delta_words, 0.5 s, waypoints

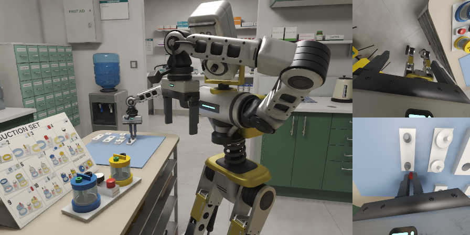R -265 483 1449, 0 100 -1, -100 0 -4, 10. L 8 188 651, 0 100 0, -53 0 84, 110. Base. Camera 520, 0 25 97, 100 1 0

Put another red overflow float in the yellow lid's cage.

R right 4 up 48 near 15 cw 1 close 10 B500500500
